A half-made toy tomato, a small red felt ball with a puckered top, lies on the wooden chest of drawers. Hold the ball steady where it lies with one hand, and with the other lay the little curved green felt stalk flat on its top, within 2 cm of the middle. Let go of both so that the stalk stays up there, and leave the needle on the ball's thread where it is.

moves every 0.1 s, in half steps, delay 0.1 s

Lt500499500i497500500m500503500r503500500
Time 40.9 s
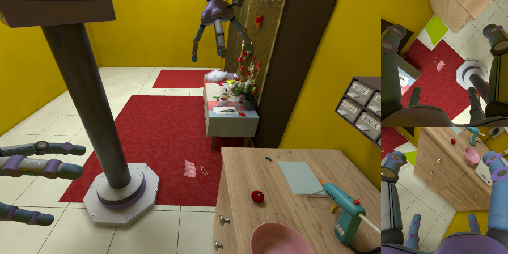C536 R443572293579559517509517402196t500390679i609500679m500609679r391500679 L534543438520595478490479403195t500610679i610500679m500390679r390500679

Lt500495501i491500502m500509502r509500502
Lt500491502i483500505m500517505r517500505
Lt500491502i483500504m500517504r517500504
Lt500492502i482500504m500518504r518500504
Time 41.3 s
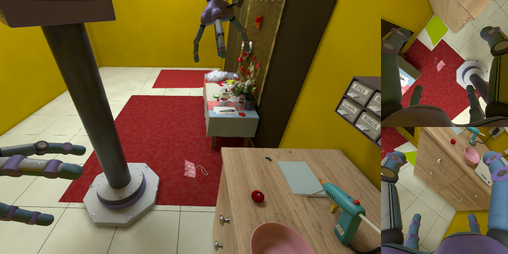C536 R443572293579559517509517402196t500390679i609500679m500609679r391500679 L534543438520595478490479403181t500603680i598500682m500402682r402500682

Lt500493502i482500503m500518503r518500503
Lt500493501i482500502m500518502r518500502
Lt500494500i482500501m500518501r518500501
Lt500494499i482500500m500518500r518500500
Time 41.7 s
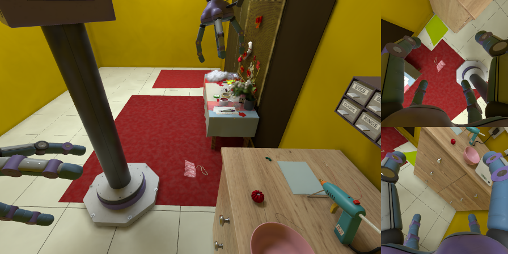C536 R443572293579559517509517402196t500390679i609500679m500609679r391500679 L534543438520595478490479403150t500593682i576500685m500424685r424500685

Lt500494499i482500499m500518499r518500499
Lt500491499i483500498m500517498r517500498
Lt500489499i483500498m500517498r517500498
Lt500488498i483500497m500517497r517500497
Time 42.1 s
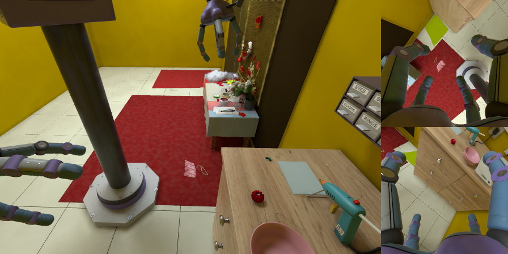C536 R443572293579559517509517402196t500390679i609500679m500609679r391500679 L534543438519595478490479403119t500584681i555500684m500445684r445500684

Lt500490498i484500496m500517496r516500496
Li485500496m500516495r515500496
Li488500497m500516494r512500497
Lm500516494
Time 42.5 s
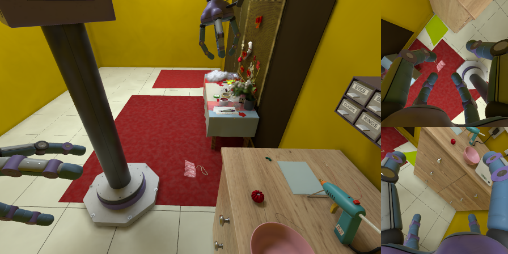C536 R443572293579559517509517402196t500390679i609500679m500609679r391500679 L534543438519595478490479403090t500573679i538500680m500463680r462500680

Lm500515493
Lm500515492
Lm500514492
Lm500514491
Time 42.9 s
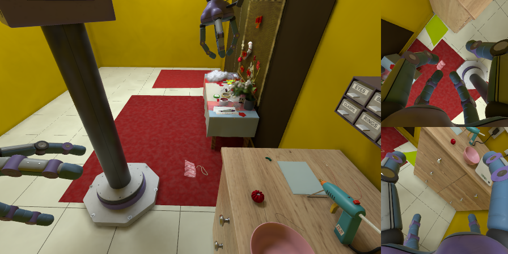C536 R443572293579559517509517402196t500390679i609500679m500609679r391500679 L534543438520595478490479403071t500572679i530500679m500482672r470500679

Lm500513490
Lm500513490
Lm500512489
Lm500511489
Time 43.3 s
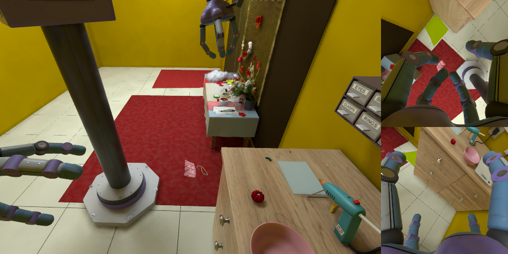C536 R443572293579559517509517402196t500390679i609500679m500609679r391500679 L534543438520595478490479403052t500572679i530500679m500500659r470500679

Lm500511488
Lm500510488
Lm500509488
Lm500509487
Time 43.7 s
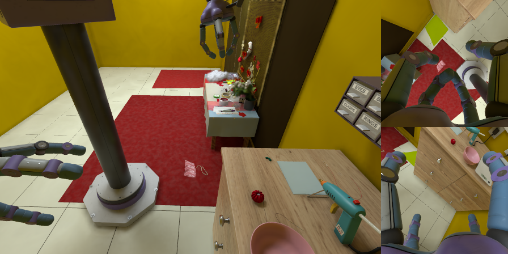C536 R443572293579559517509517402196t500390679i609500679m500609679r391500679 L534543438520595478490479403040t500572679i530500679m500512647r470500679

Lm500508487
Lm500507487
Lm500507487
Lm500505488
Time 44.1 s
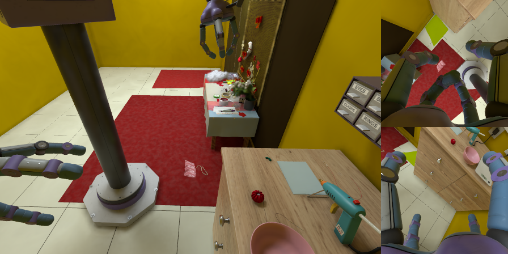C536 R443572293579559517509517402196t500390679i609500679m500609679r391500679 L534543438520595478490479403029t500572679i530500679m500523629r470500679

Lm500503490
Lm500501493
Lm500500494
Lm500499495
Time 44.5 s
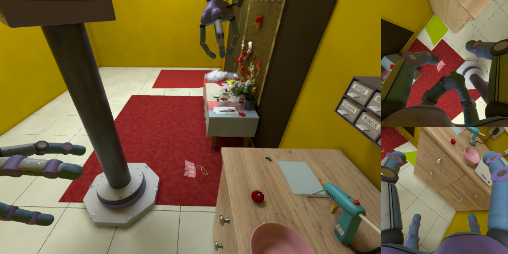C536 R443572293579559517509517402196t500390679i609500679m500609679r391500679 L534543438520595478490479403025t500572679i530500679m500527618r470500679

hold
hold
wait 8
L507506494494500501500
L516514487487498505500
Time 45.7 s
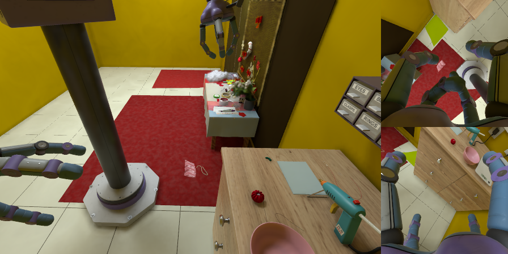C536 R443572293579559517509517402196t500390679i609500679m500609679r391500679 L534543438520595478490479403026t500572679i530500679m500526613r470500679

L525522481481498506500
L530526475475498507500
L535532472469496508500
L539538471467494507500
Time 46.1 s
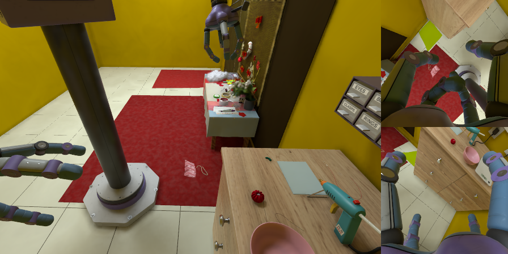C536 R443572293579559517509517402196t500390679i609500679m500609679r391500679 L538547433516592465492466406026t500572679i530500679m500526613r470500679

L539540471464494505500
L539540473464492505500
L540542475464490503500
L537544474464490501500
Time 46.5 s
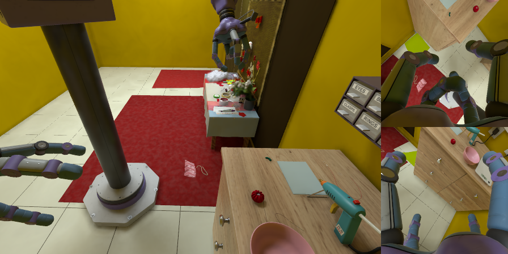C536 R443572293579559517509517402196t500390679i609500679m500609679r391500679 L546555427513582444499444417026t500572679i530500679m500526613r470500679

L536546476465488499500
L536546476465486497500
L534546477466486495500
L532544477468484494500
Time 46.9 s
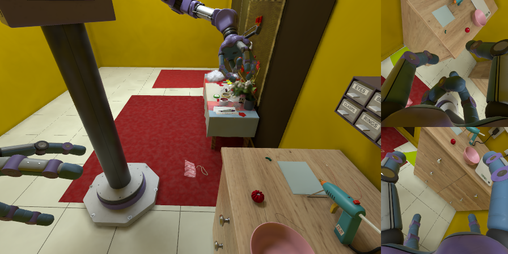C536 R443572293579559517509517402196t500390679i609500679m500609679r391500679 L554564422518565426505424435026t500572679i530500679m500526613r470500679

L530544475468480494500
L529544473468478494500
L529542472470478492500
L528540470474476491500
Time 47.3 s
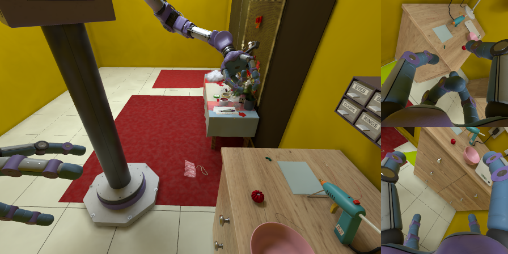C536 R443572293579559517509517402196t500390679i609500679m500609679r391500679 L561573416530546416510411455026t500572679i530500679m500526613r470500679

L526540466476472493500
L525538464478470492500
L527536462480468492500
L526534460480468494500
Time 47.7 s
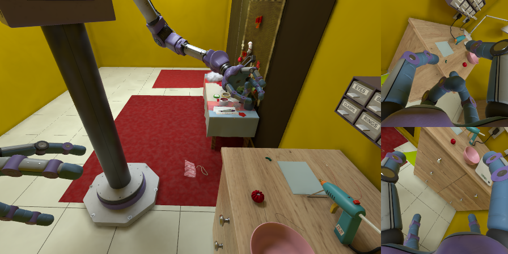C536 R443572293579559517509517402196t500390679i609500679m500609679r391500679 L567580410545530416511405472026t500572679i530500679m500526613r470500679

L526534456485466497500
L523534454487464499500
L521528453490466500500
L521528453495468503500
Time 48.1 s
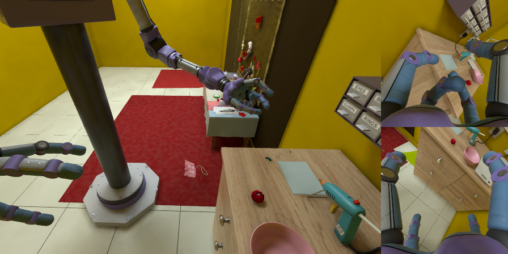C536 R443572293579559517509517402196t500390679i609500679m500609679r391500679 L574588400567517428513402489026t500572679i530500679m500526613r470500679

L519522455497470505500
L514520458499472506500
L512520461502476510500
L511522455502476512500
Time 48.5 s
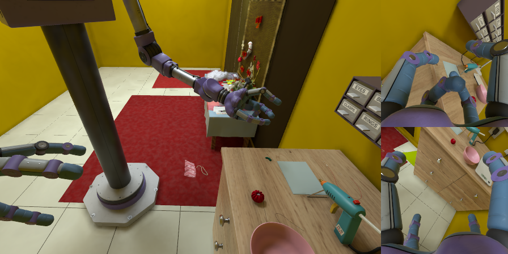C536 R443572293579559517509517402196t500390679i609500679m500609679r391500679 L578593391580517443518402495026t500572679i530500679m500526613r470500679

L511522445505472515500
L508520439508470521500
L505518436509472525500
L499514437512476526500
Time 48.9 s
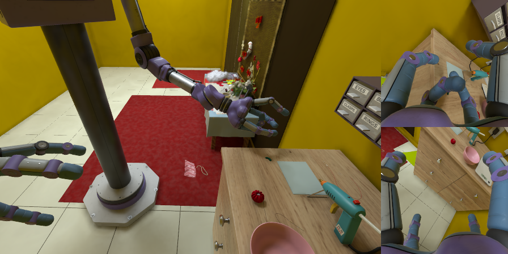C536 R443572293579559517509517402196t500390679i609500679m500609679r391500679 L580597382587526457528404497026t500572679i530500679m500526613r470500679

L495508438514480528500
L490504443515484532500
L489500447515486532500
L487496456514490530500
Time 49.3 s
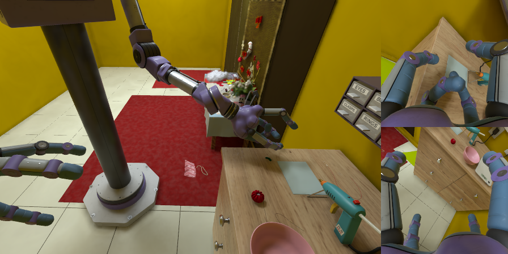C536 R443572293579559517509517402196t500390679i609500679m500609679r391500679 L579601368584549476549413495026t500572679i530500679m500526613r470500679

L486492464514492528500
L491490475513494522500
L492490481510496516500
L494494489506498511500
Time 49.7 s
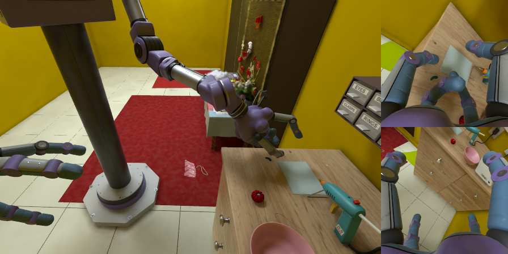C536 R443572293579559517509517402196t500390679i609500679m500609679r391500679 L576600360574565487565424490026t500572679i530500679m500526613r470500679

hold
hold
hold
hold
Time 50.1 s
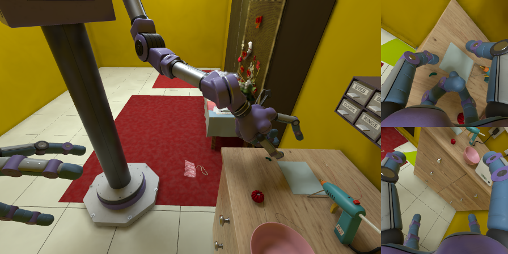C536 R443572293579559517509517402196t500390679i609500679m500609679r391500679 L575600359571569489568428489026t500572679i530500679m500526613r470500679

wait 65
Li495500500r505500500
Li493500500r507500500
Li493500500r507500500
Li493500500r507500500
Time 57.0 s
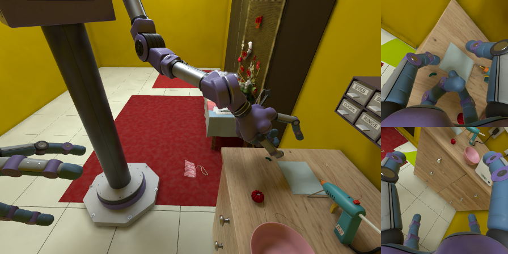C536 R443572293579559517509517402196t500390679i609500679m500609679r391500679 L576600359571569489568428489026t500572679i527500679m500526613r473500679

Li493500500r507500500
Li493500500r507500500
Li493500499r507500499
Li493500499r506500499
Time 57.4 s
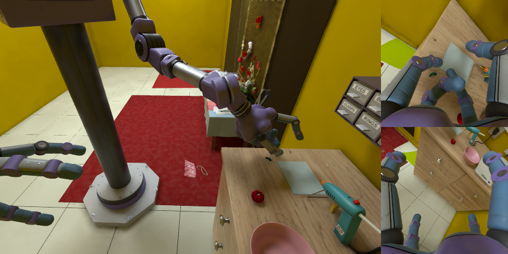C536 R443572293579559517509517402196t500390679i609500679m500609679r391500679 L576600359571569489568428489026t500572679i518500679m500526613r482500679

Li493500499
hold
Li497500500r501500500
hold
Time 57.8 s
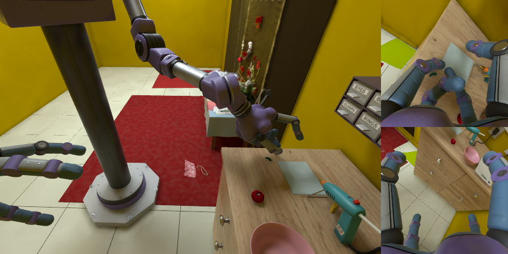C536 R443572293579559517509517402196t500390679i609500679m500609679r391500679 L576600359571569489568428489026t500572679i511500678m500526613r487500678

L500502500
L500512500
L500522500
L500532500
L500536500
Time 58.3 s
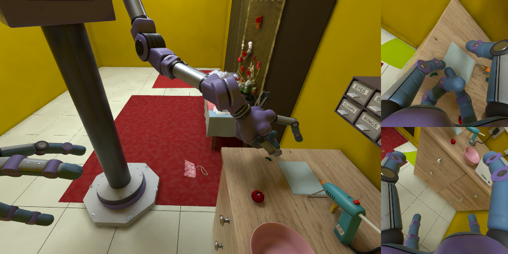C536 R443572293579559517509517402196t500390679i609500679m500609679r391500679 L575602359571569489568428489026t500572679i510500679m500526613r487500679

L500532498
L500524498
L498514500
hold
